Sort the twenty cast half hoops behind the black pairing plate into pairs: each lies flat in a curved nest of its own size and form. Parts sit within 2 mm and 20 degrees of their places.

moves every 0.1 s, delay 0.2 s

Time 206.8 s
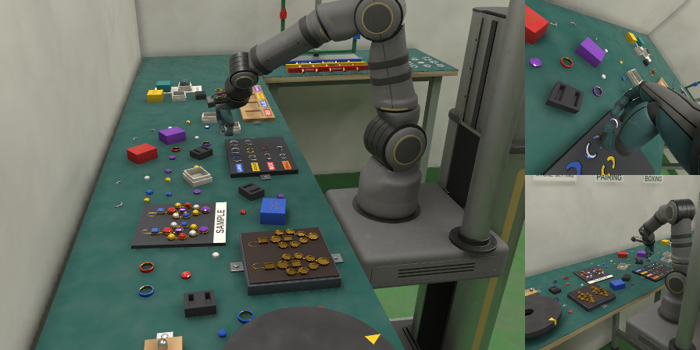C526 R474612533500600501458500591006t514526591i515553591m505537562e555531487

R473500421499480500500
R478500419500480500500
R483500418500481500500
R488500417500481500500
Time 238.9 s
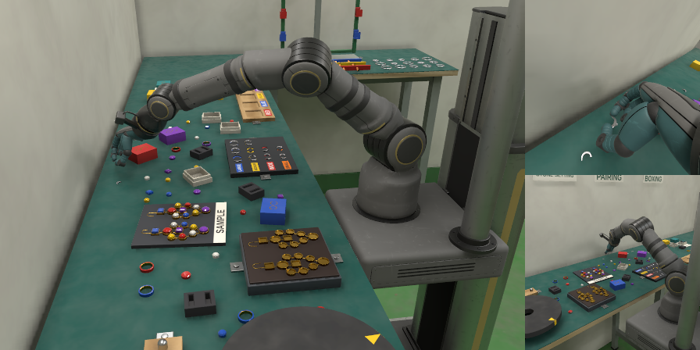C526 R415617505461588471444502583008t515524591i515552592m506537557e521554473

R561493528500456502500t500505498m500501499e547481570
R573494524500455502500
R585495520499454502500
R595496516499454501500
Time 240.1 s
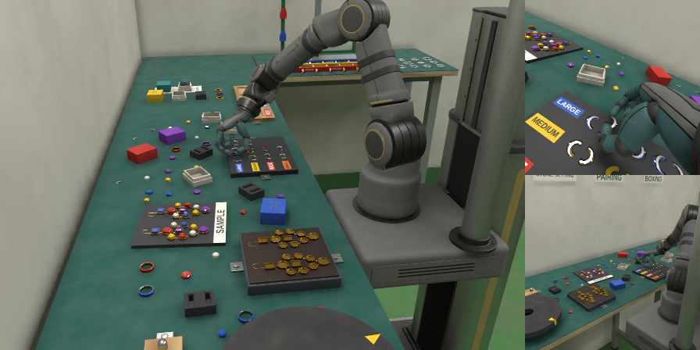C526 R482621523512587453403500476008t514524591i515552592m506538555e553538513

Rm500499501
Rt500503498m500499502
R500500500
hold
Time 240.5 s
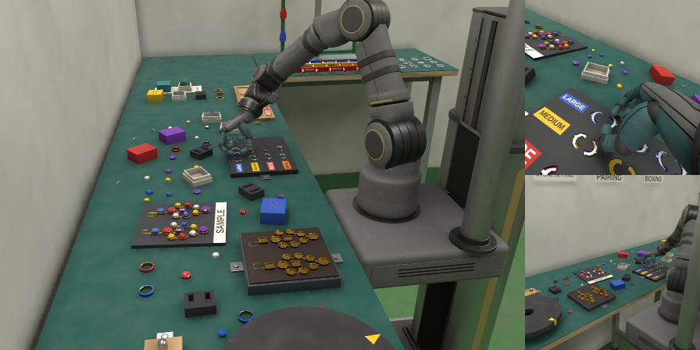C526 R483621523513587453403500475008t515524591i515552592m506537555e553538514

R500500499
hold
R500500499
hold
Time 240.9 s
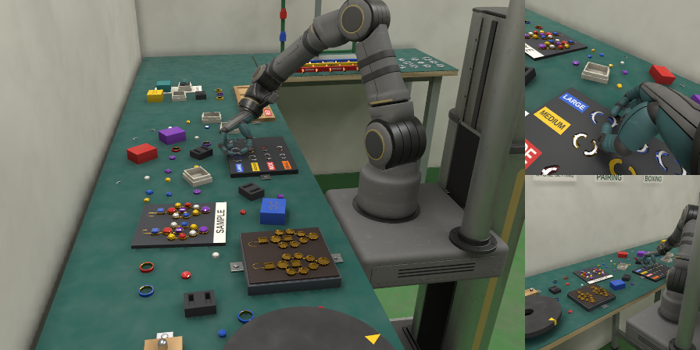C526 R484621523513587453403500475008t515524591i515552592m506537557e553538514

hold
R500501500500499500500
R499503499499497500500
R499504499499496500500
R499504499
R499503499500498500500
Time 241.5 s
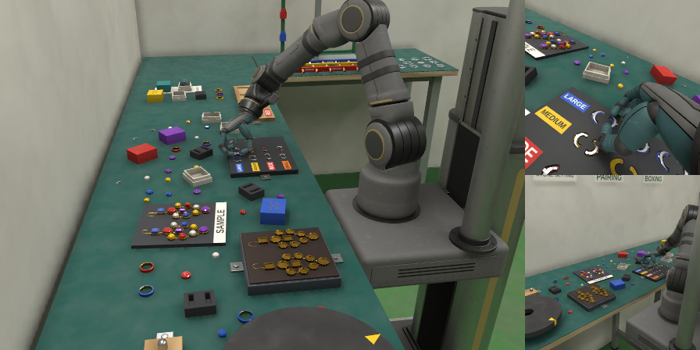C526 R484621523514587453404500473008t515524591i515552592m506537557e553538514

hold
hold
Rt500502499
Rt500501500i500499500
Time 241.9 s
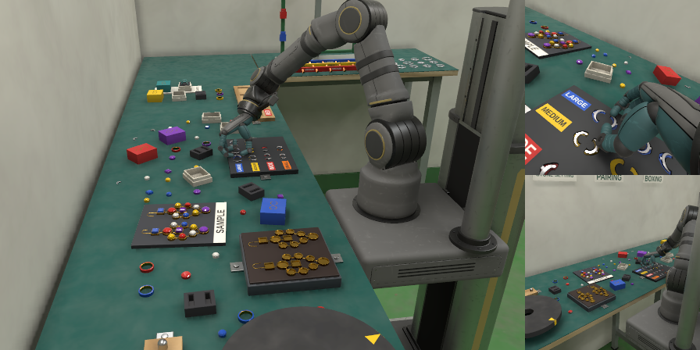C526 R484622522515587453404500471008t515524591i515552592m506537557e552539515

Rt500499500i500501500
hold
Rt500498500i500503500
Rt500497500i500504500
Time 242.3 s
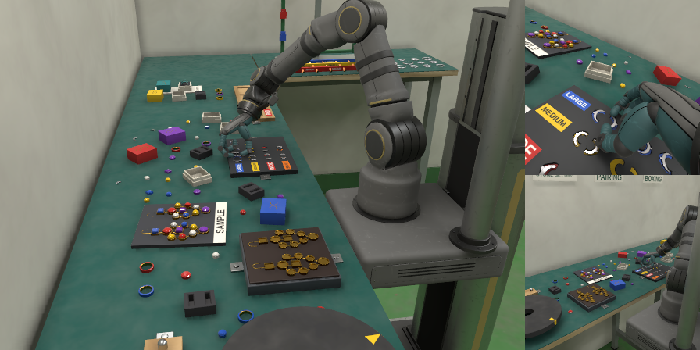C526 R484622522515587453404500471008t515523591i515552592m506537557e552539515

Rt499495501i499505500
Rt499496500
Rt499497500i499503501
Rt499498500i499503501
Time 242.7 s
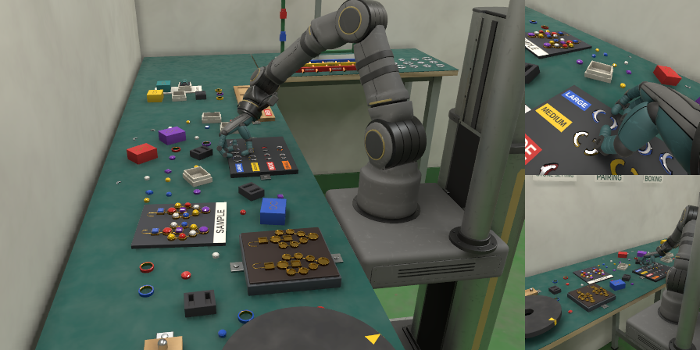C526 R484622522515587453404500471013t515520591i515556591m506537557e552539515

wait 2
R500497500t500504500i500499500m500500506
R498493500t500505500i500498500
R487487500500504500500
R472483501500509500500t499501499i500498499
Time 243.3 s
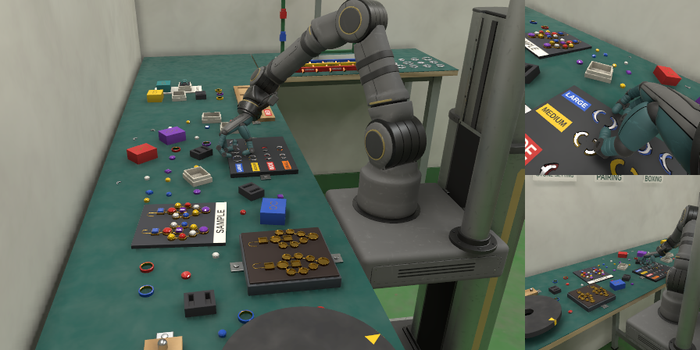C526 R484622522515587453404500471015t514520591i514557592m506536559e552539515

R448483502500518500500t500502499i501496499m500500498
R428486503500526500500t499500500i500499500m499500500
R410491503500534500500t500501500i500498500
R400495501500539500500i499501501m500500501
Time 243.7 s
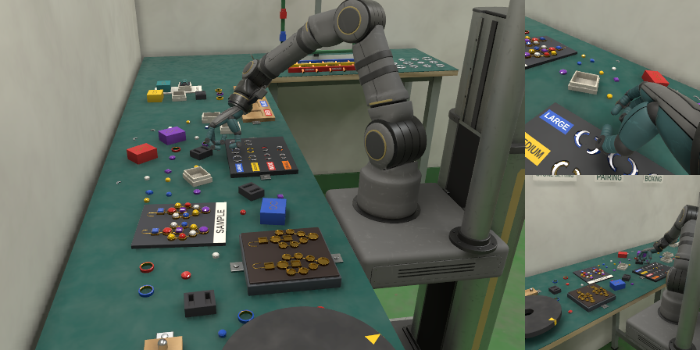C526 R473617523509587451402501482010t514523590i515554591m506537561e551539514

R399498498500542501500i500501500
R404500495500544501500
R415500491500545501500
R426500486501545501500
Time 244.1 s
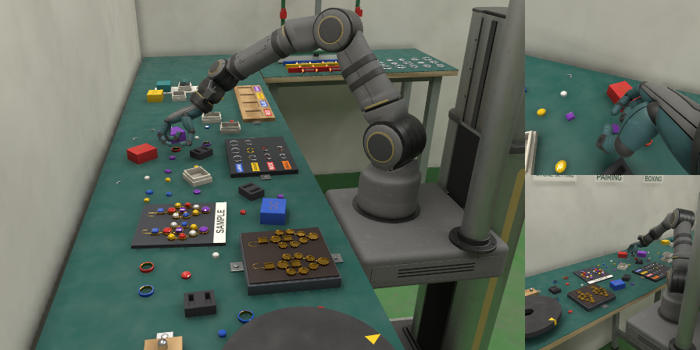C526 R442616523490587451403502524009t514524590i515555592m505537562e540544513

R439500480501544501500
R451499476502544502500
R466497470502544502500
R479495466502544502500
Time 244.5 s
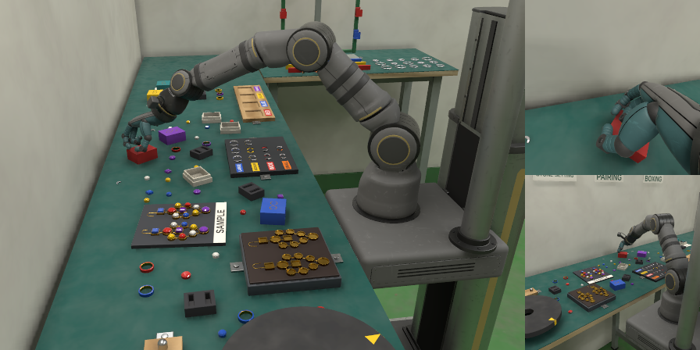C526 R418617519469587461426504567009t514524590i515555591m505537562e525549500

R494497460502544502500
R506500457502543502500
R517506455503541501500
R524511458502537501500
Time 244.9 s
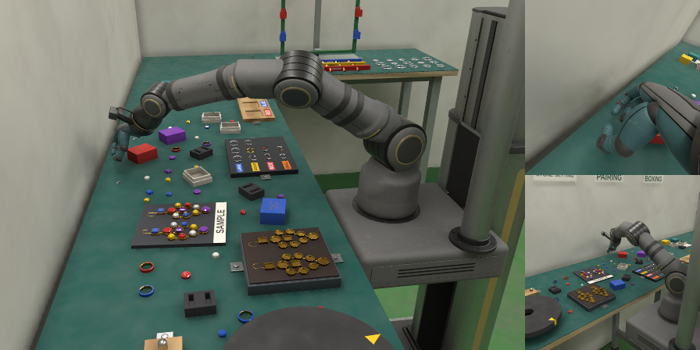C526 R411617509455587480465503594009t514524590i515555591m505537562e517559472

R525513465502530501500
R521511474501522501500
R514507485501513500500
hold
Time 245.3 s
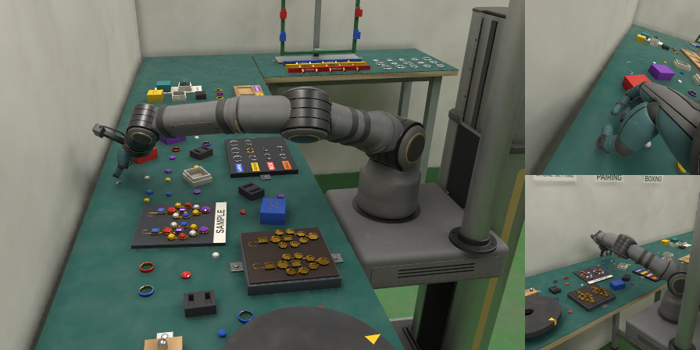C526 R418620496450586501504501600009t514524590i515555591m505537562e519570454

hold
hold
hold
hold
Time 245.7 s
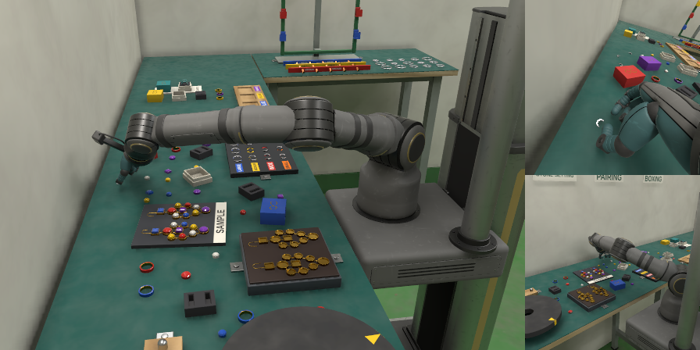C526 R420622493450587505512500599009t514524590i515555591m505537562e520573450

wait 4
R499500502500501500500
R497501502500503500500
R495503502500504500500
R494504501500505500500
R494505501500505500500
R494504501500504500500
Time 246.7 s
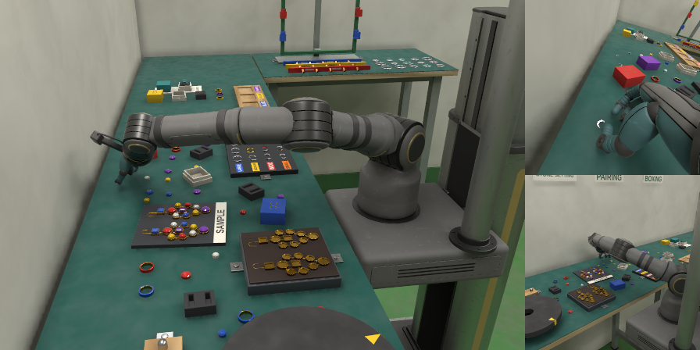C526 R420622494450587507514500599009t514524590i515555591m505537562e519574451

R495505501500503500500
R497505501500502500500
R499505501
R500506501
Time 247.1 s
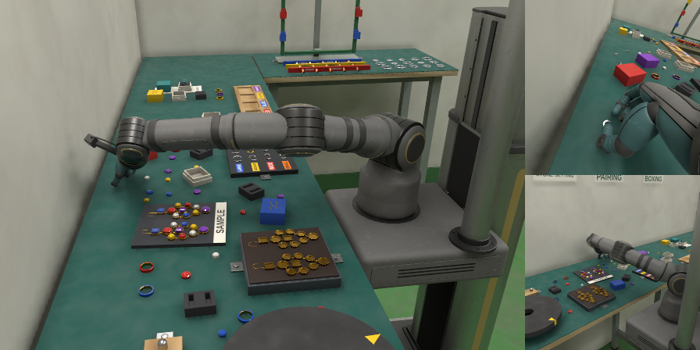C526 R418624494451587509519500598009t514524590i515555591m505537562e516577453

R500506500
R500505500
R500500501
Rt500500501
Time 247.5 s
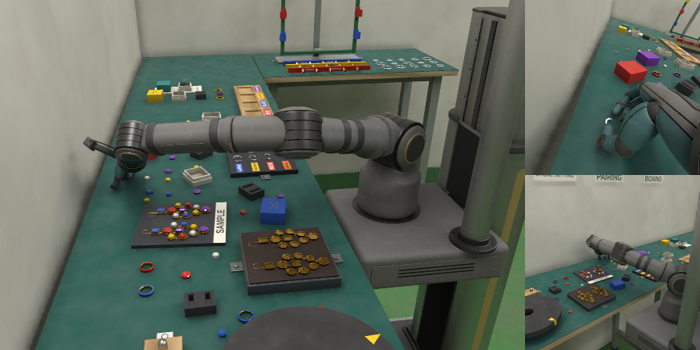C526 R418625494451587510520500598009t514524590i515555591m505537562e515579453

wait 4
Rt500501501
Rt500505500i500496500
hold
Ri500496501
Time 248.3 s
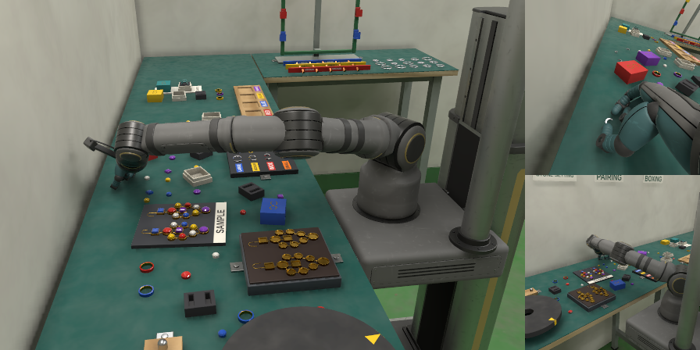C526 R418625494451587510520500598009t515524591i515555591m505537562e515578453

Ri501496500
Ri501495500
R500500500t500501500i501495500
Rt500498499i500498499
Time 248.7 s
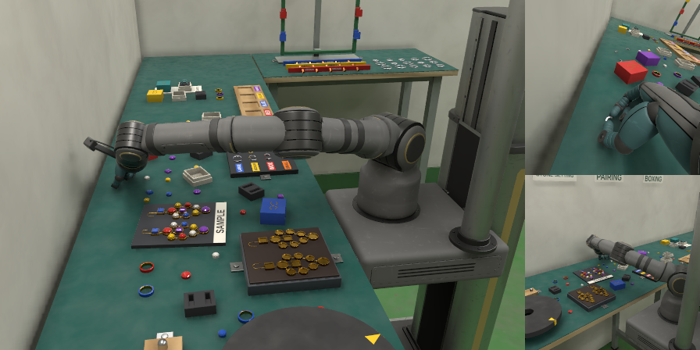C526 R418625494451587510520500598002t515528590i515550592m505537562e515578453

Rt500501498i500497498m500500498
Rt500502498m500500497
Rt500504499i500497499
Rt500503499i500498499m500500497
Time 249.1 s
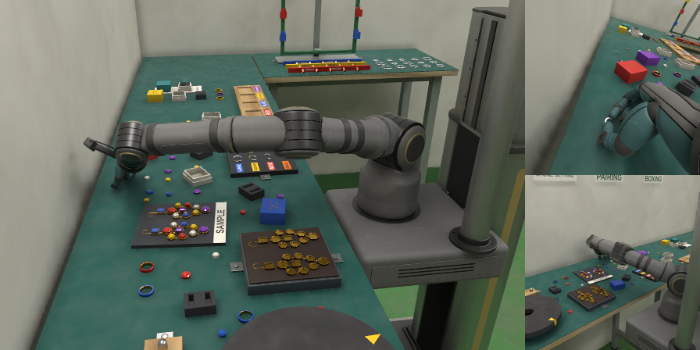C526 R418625494451587510520500598003t515527590i515548591m506537561e515578453

Rm500500497
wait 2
R500495501
R500489502
R496480509500497500500
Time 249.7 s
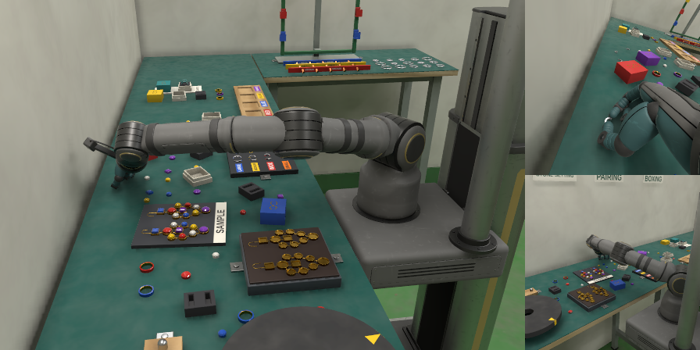C526 R418625494451587510520500598003t515527590i515549592m506537557e515578453

R492475519500493500500
R487475534500486500500
R484479548500480500500
R484487560500474500500
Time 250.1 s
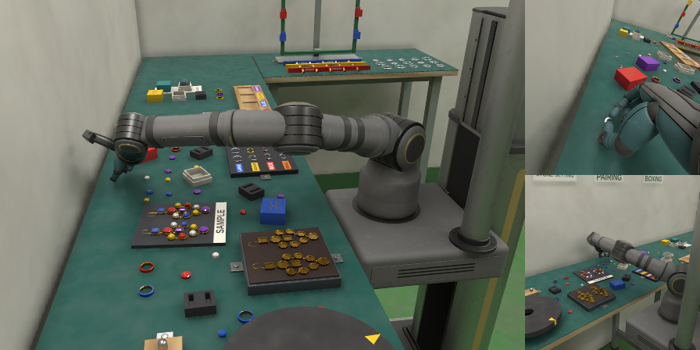C526 R417621496451587508517500599003t515527590i515549592m506537557e515576455

R488494567500470500500
R496498567500467501500
R506499564500466501500
R517499558500466501500t501504499i501497499
